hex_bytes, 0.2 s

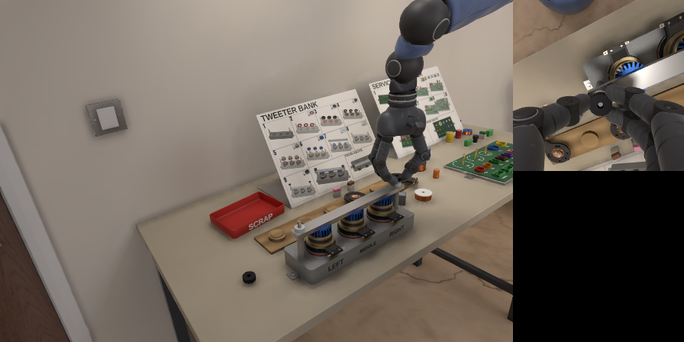R 313 385 767, 1 100 -1, -100 0 -5, 16, tips 0 -20 175, 15 17 176, -15 19 176. Base. Camera 1382, -4 40 92, 99 11 0

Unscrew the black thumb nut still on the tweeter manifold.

7F380580080380137DFE380080E809800800800800800800800800800
